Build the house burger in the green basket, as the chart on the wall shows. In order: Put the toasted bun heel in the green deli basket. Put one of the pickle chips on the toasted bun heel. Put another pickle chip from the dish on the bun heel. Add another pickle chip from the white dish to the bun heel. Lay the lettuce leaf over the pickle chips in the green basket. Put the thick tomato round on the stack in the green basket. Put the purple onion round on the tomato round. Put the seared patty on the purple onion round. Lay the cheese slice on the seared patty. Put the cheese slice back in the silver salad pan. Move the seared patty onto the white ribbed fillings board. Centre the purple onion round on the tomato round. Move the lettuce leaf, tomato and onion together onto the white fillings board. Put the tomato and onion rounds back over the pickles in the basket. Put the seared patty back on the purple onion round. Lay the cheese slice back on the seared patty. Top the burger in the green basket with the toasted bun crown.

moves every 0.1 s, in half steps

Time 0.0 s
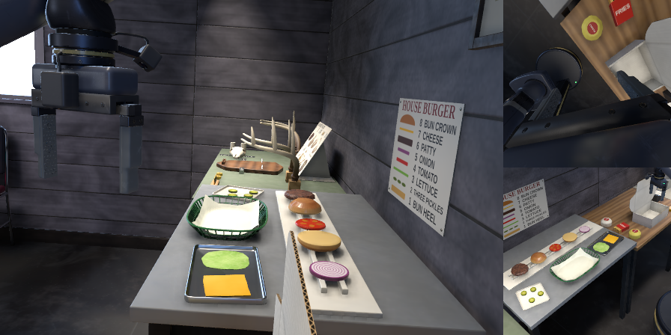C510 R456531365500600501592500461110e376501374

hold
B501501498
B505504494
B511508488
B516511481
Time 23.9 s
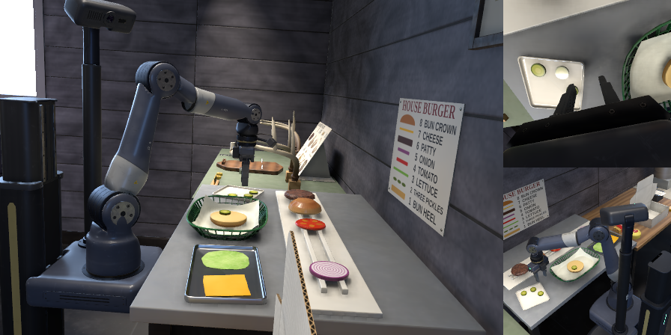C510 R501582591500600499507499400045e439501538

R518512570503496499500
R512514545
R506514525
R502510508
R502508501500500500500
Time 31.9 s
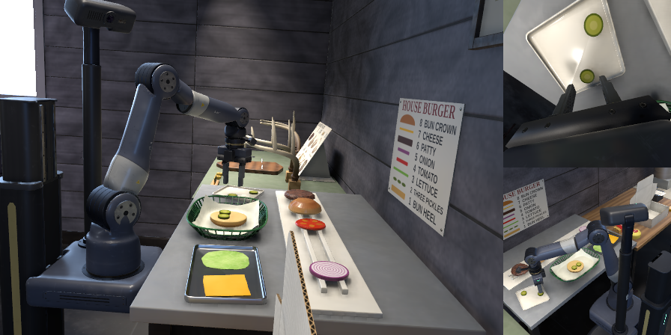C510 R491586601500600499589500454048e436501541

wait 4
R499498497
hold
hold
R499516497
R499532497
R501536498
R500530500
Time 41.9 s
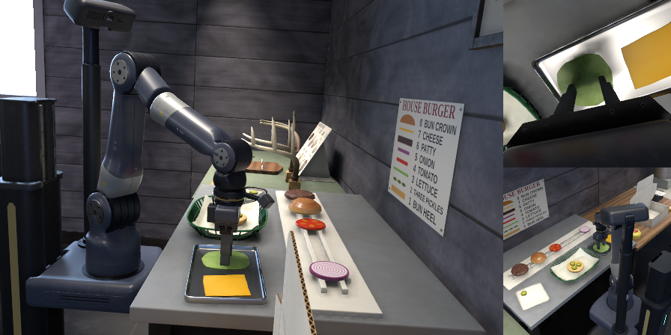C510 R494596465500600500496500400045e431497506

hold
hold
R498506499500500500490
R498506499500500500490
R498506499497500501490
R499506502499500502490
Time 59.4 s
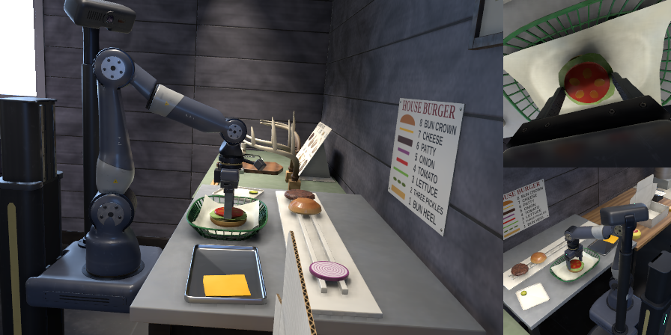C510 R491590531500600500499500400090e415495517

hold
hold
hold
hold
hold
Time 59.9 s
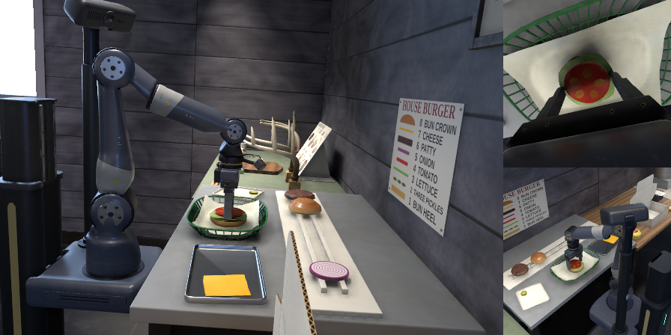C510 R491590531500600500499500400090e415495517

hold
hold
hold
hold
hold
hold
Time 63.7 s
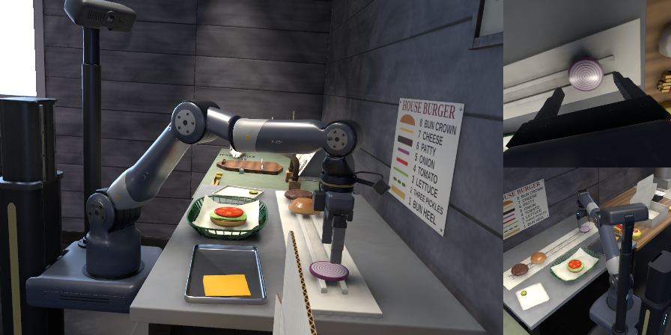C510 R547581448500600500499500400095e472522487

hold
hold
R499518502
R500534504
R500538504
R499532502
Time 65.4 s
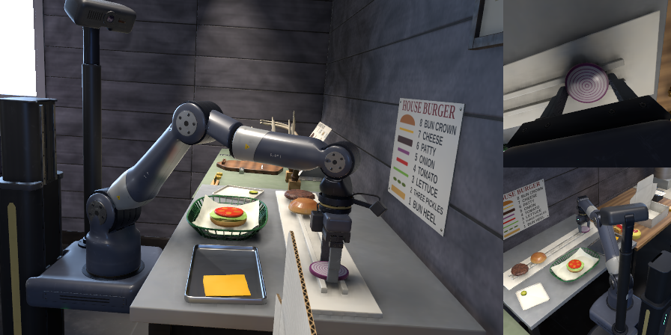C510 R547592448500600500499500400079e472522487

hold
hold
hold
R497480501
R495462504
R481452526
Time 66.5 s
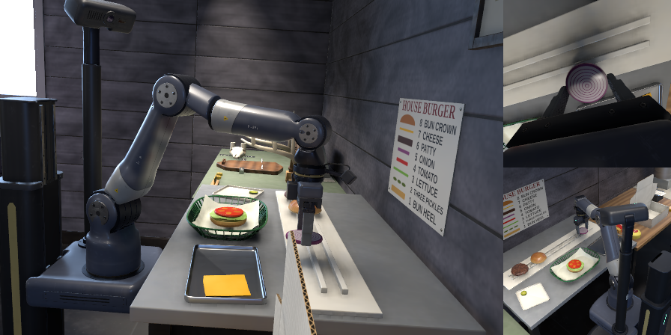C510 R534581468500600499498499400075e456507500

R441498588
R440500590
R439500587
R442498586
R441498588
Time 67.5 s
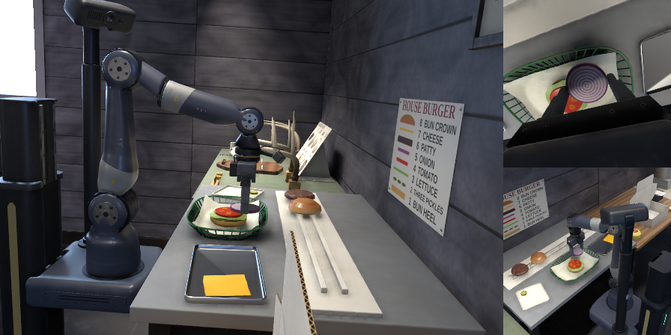C510 R501581517500600499498499400075e420495517

R450508577
R457512565
R472514541
R488514519
R497510505
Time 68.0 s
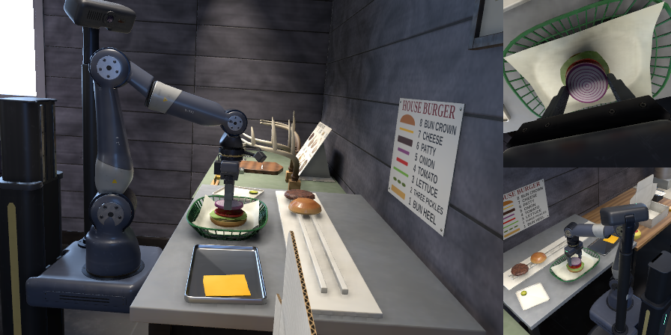C510 R491584531500600499498499400075e413495517

hold
R500498500
hold
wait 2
R501500498
R502502497
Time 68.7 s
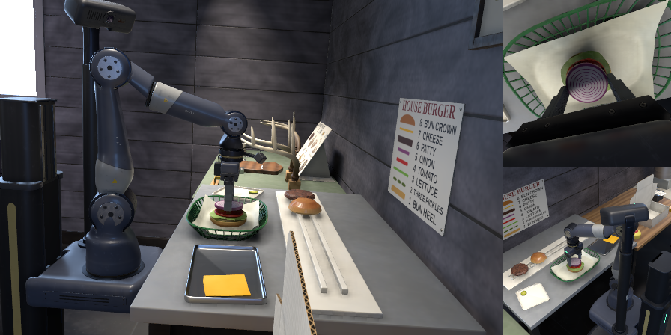C510 R491585531500600500498500400075e414495517

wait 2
R500498500
hold
R500504500
R498510499
R498512499
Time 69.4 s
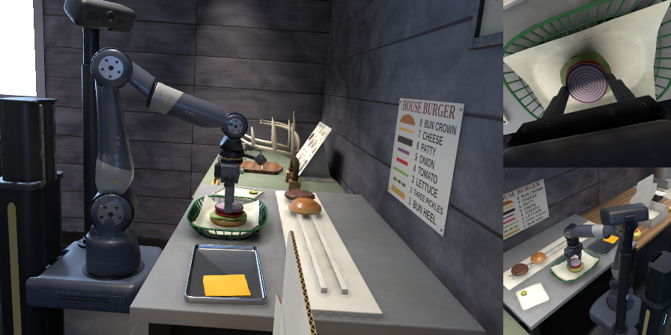C510 R491586531499600500498500400075e414495517

R501510498501500498500
R501506498501500498514
R498502499
hold
hold
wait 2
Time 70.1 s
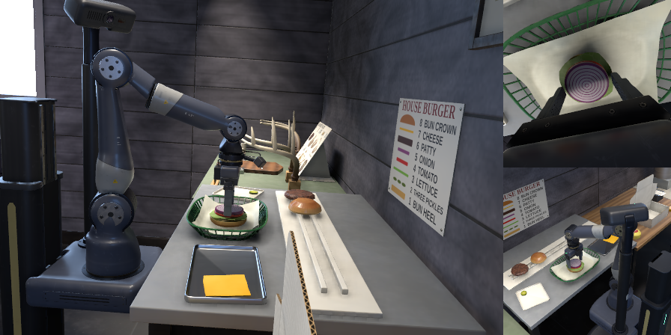C510 R491588531500600500498500400089e414495517

R503476502
R510454511500500500521
R533452535
R556462558
R569478571
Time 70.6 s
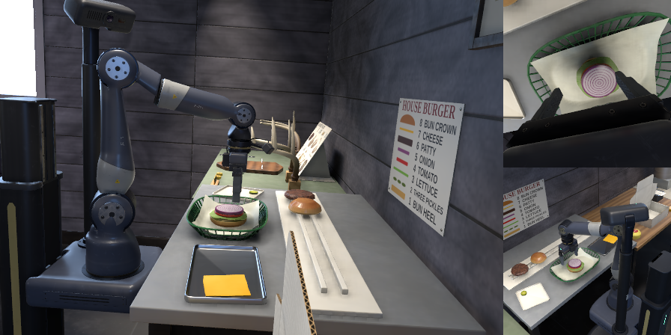C510 R498578539500600500498500400108e419495518

R573490576
R576496578
R576498578
R575500577
R573500579
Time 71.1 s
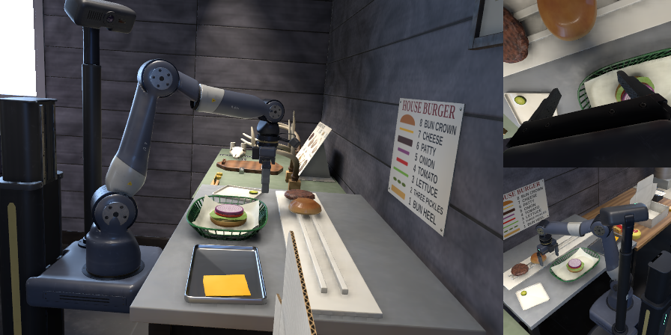C510 R517577559500600499498499400110e442500529

R575498577
R575500577
R573500576
R573500576
R567500570
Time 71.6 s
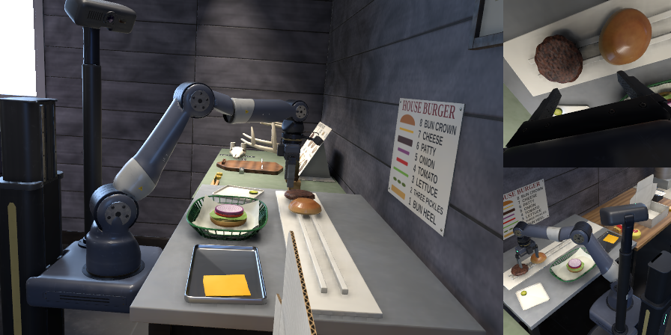C510 R539577583499600499499499400110e464514543

R559500560
R538500540
R523502524
R511502509
R503504502
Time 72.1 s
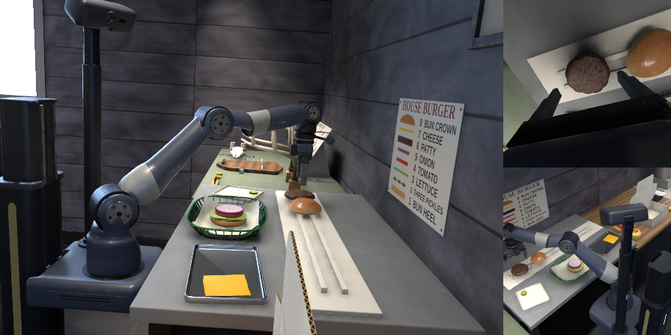C510 R549578593500600500499499400110e476528552

hold
hold
R498498499
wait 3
R497498498
R495496497
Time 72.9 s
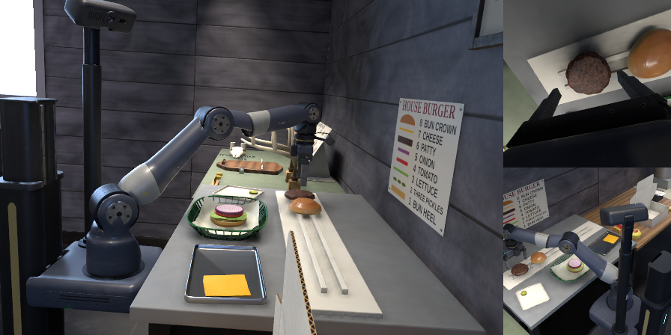C510 R549579594500600500499500400110e476528552

hold
hold
hold
R496520495
R494540494
R496544495
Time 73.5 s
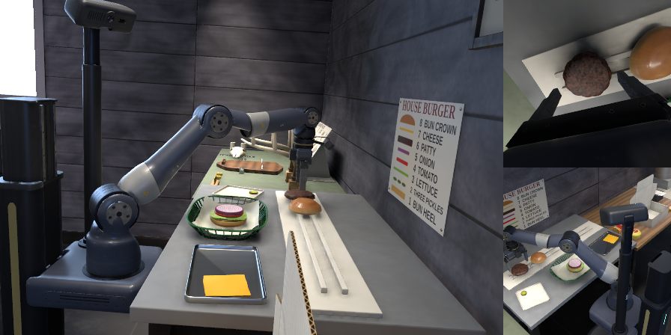C510 R548583593500600500499500400110e474526551

R497540498
R497532498
R498520499
R498510499
R498508499
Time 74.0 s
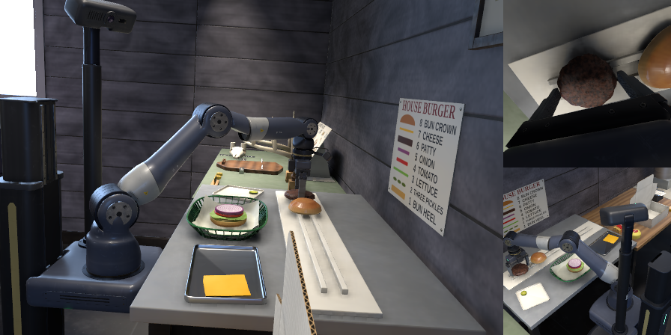C510 R548591593500600500499500400110e474526551

hold
hold
R499496497500500500484
hold
R497498498
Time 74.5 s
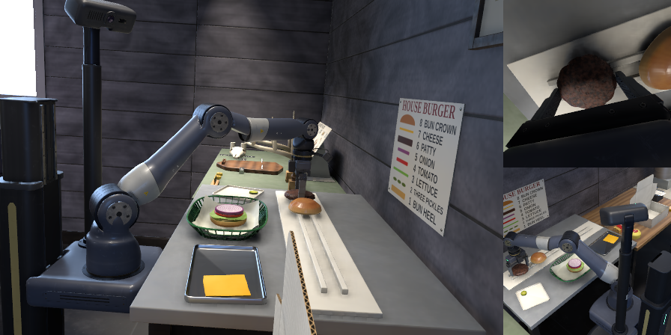C510 R548592593500600500499500400104e475527551

hold
R498496499
R498482499
R497462498
R494436494
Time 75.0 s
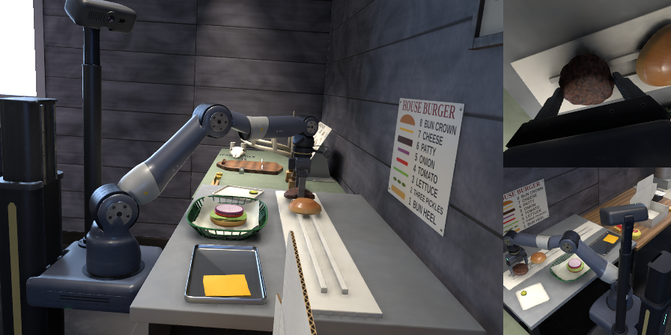C510 R548588593500600500499500400094e474526551

R490424489
R477440476
R467466465
R476484474
hold
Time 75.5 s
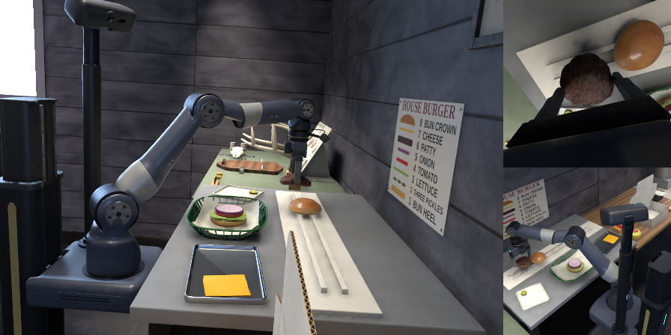C510 R543576588500600500499500400094e469519546

hold
hold
R479498480
R460498459
R442494438
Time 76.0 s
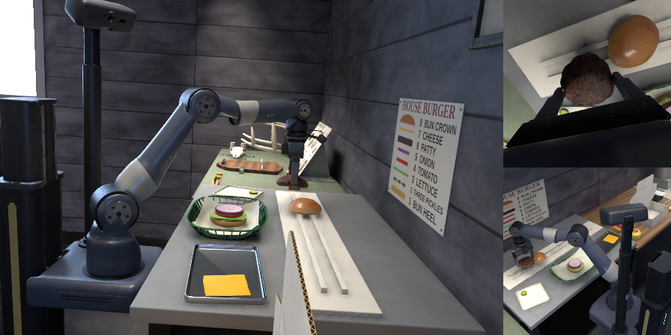C510 R539576583500600500499500400094e464514543

R431496426
R425498420
R425498420
R423498419
R423498419
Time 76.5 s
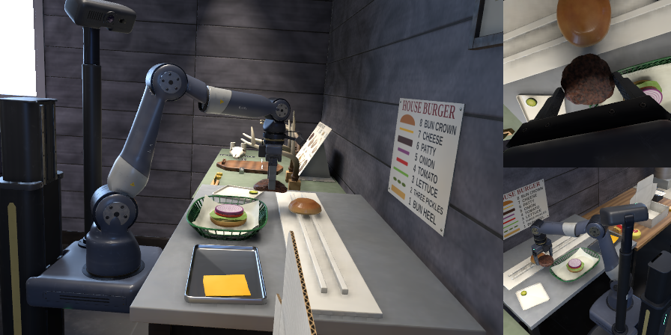C510 R520576562500600500498500400094e443500529

R425498420
R423498419
R425498423
R425502420
R434510428
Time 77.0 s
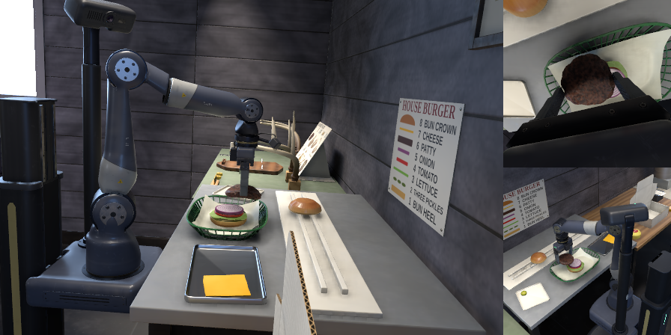C510 R499576540500600500498500400094e420495518

R444516442
R466518464
R484516483
R497508493
R499502497
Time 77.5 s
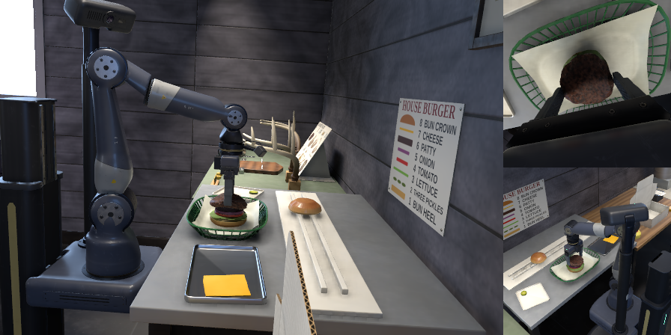C510 R491580531500600500498500400094e412495517

hold
hold
hold
hold
hold
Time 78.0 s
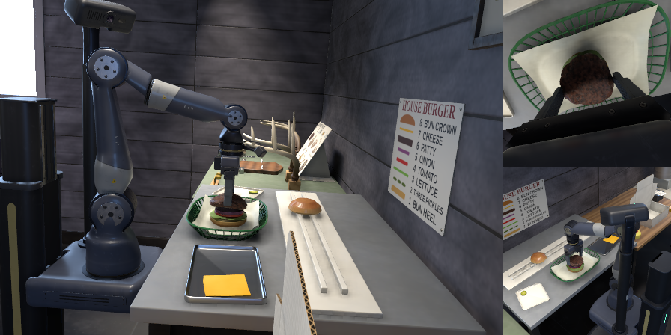C510 R491580531500600500498500400094e412495517

R502500501
hold
hold
hold
hold
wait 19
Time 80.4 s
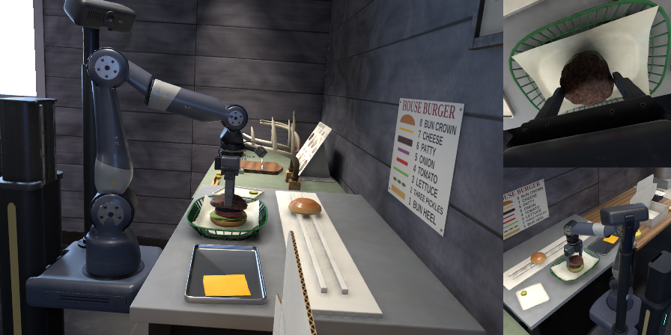C510 R491581531500600500498500400094e412495517

hold
hold
hold
hold
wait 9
R501510498
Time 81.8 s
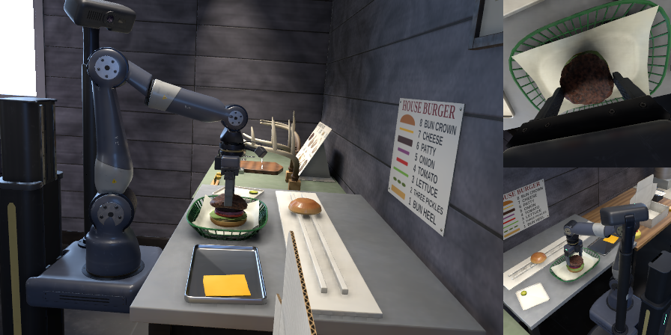C510 R491581531500600500498500400094e412495517

R499520497
R498520499
R498514499
R500510500
R500508500500500500515
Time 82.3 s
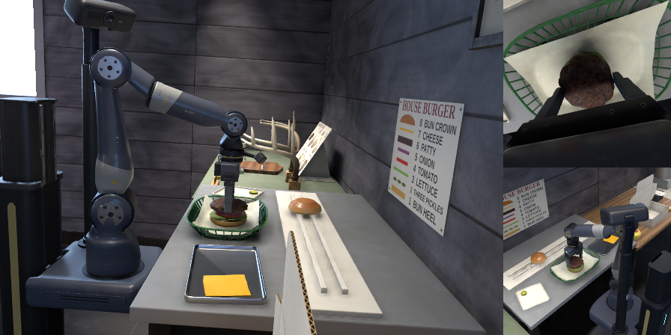C510 R491585531500600500498500400095e414495517

hold
hold
hold
hold
hold
R499478497
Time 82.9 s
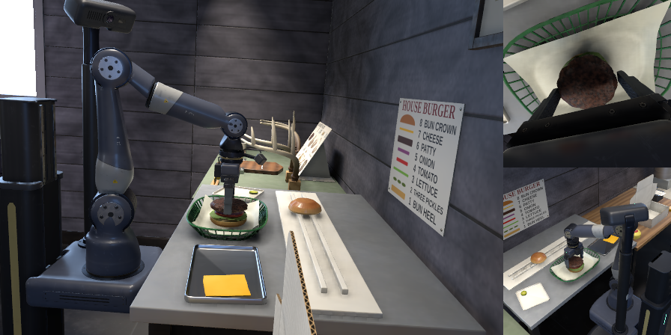C510 R491586531500600500498500400110e414495517

R500456493500500500460
R500454462500498500460
R501466427500496500460
R503480405500494500461
R502490398499494502500
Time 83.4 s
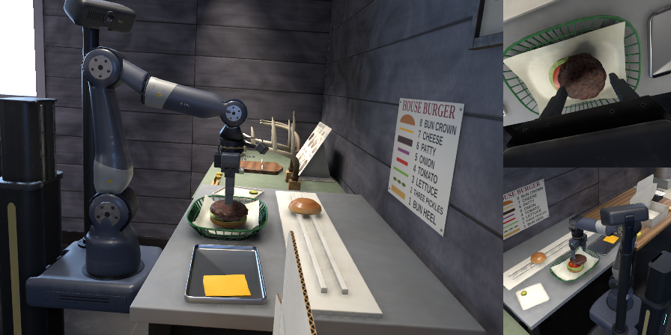C510 R492577521500600500501500400082e410495517

R502496398499494502500
R503500396500494500500
R502500395498494499500
R502500395497494501500
R502500398
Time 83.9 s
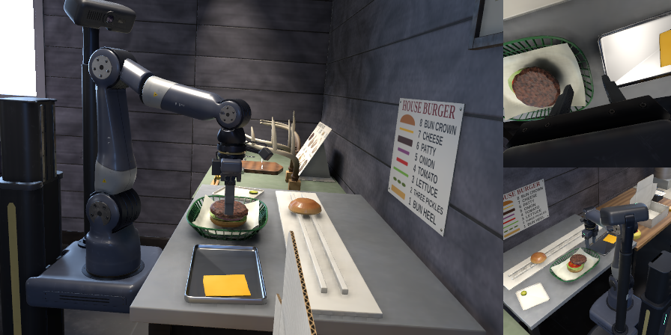C510 R493576490500600500507500400057e415495517

R504500394498496499500
R504500399498494499500
R503502396499494502500
R503502396499494502500
R502502398498494499500
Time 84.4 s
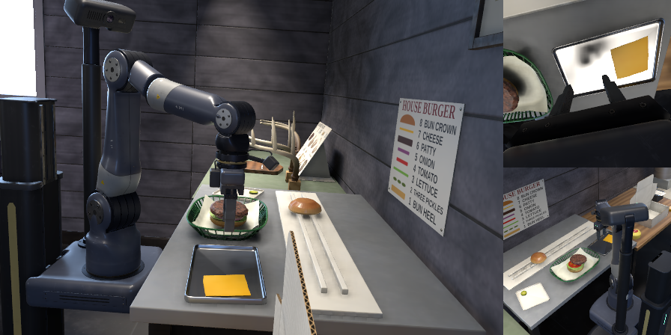C510 R494576461500600501512501401057e427496508

R503506396498494499500
R504512399499494502500
R502522417
R500530439498496499500
R502530463
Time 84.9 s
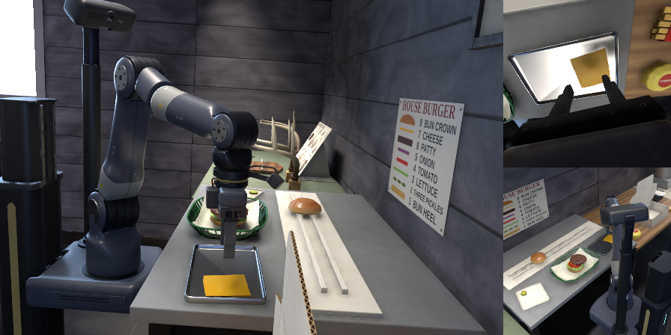C510 R495580438500600501516501401057e437501495

R501524487
R501516498
R500510500
hold
hold
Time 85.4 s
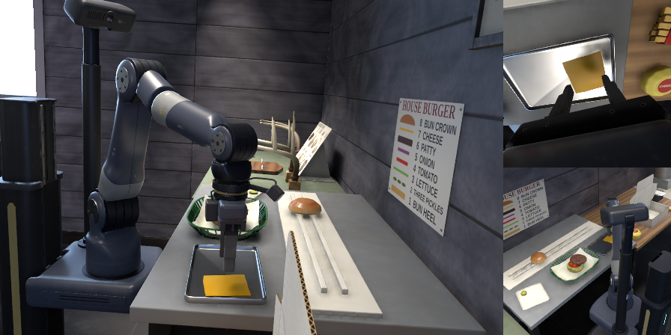C510 R495585435500600500517500401057e438501493

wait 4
R499498502
hold
hold
hold
R499520502
R502538501
R502540501
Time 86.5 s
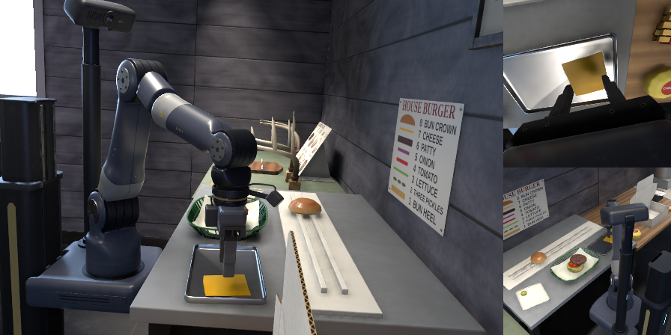C510 R496589435500600500517500401057e439502492

R500534500
R499526502
R499518502
R500510500
R498506499
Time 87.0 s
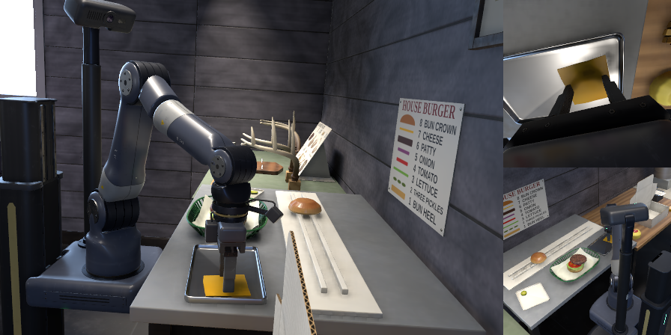C510 R496596435500600500517500401057e440503491

R497504501
R499504502
R500506500
hold
R499508502
R499510502
R500510500499500502490
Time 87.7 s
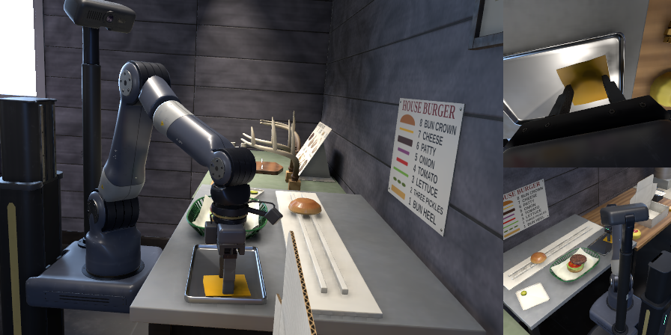C510 R496596435500600500517500401057e441503490

R500510500499500502490
R500510500498500499490
R498510499498500499490
R498510499500500500490
R499510497499500502490
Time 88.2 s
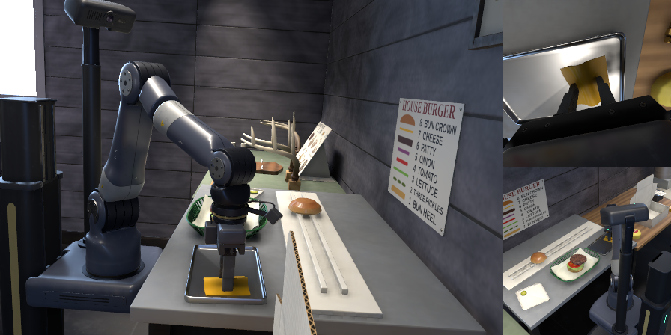C510 R496596436500600501517500401032e441503490

R499510497499500502490
R500510500500500500490
R500510500500500500490
R499510502500500500490
R499510502500500500491
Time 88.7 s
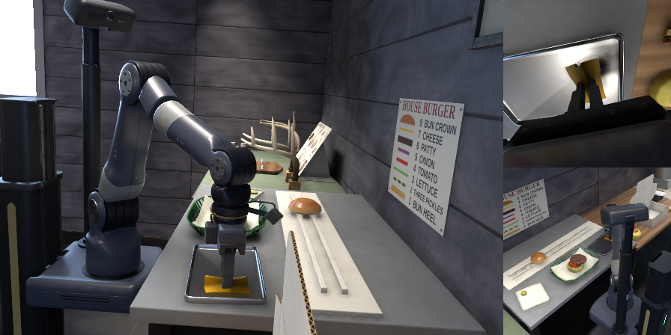C510 R496596435500600500517500401010e441503490

R499510502500500500495
R499510502500500500495
R498512503
hold
hold
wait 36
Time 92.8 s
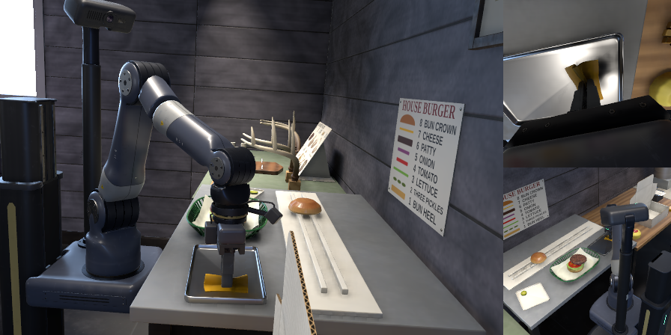C510 R496596435501600499517499401004e440503491

R498494503
R498472503
R500442504
R499418509
R499410525
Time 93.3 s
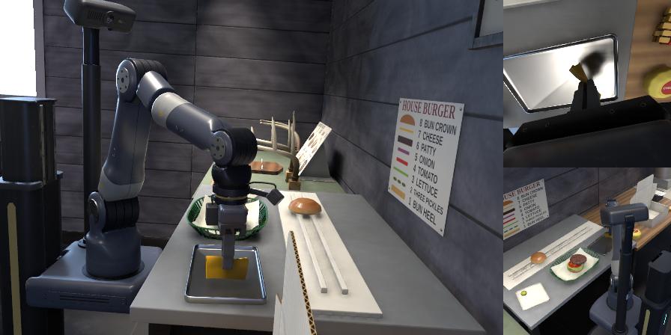C510 R496584436501600500517500401004e437501494

R496416547
R496436571
R496458589
R497478599
R497492604
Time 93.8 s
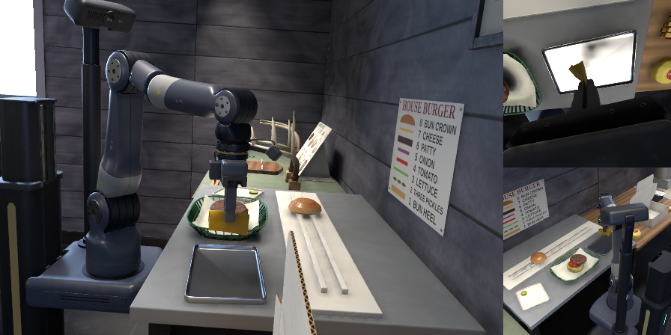C510 R495569457500600499517499401004e427496507

R495498603
R495500603
R498502602
R498502602
R497500604
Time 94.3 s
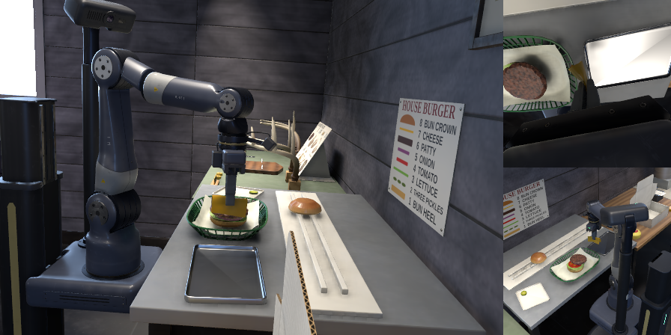C510 R493569485500600499517499401004e416495517

R496500606
R497502604
R498502602
R498502602
R497504599
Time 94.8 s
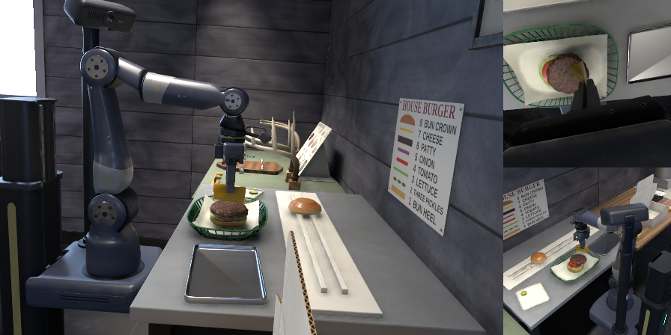C510 R492569514500600499517499401004e408495517

R499508589
R499514573
R498516548
R501516522
R500510507
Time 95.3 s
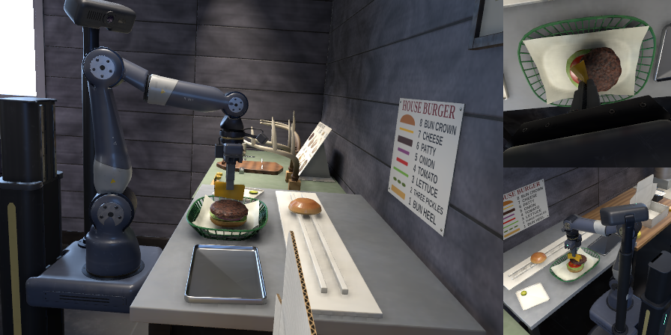C510 R491573531500600499517499401004e410495516

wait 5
R501500498
hold
R501500498
hold
hold
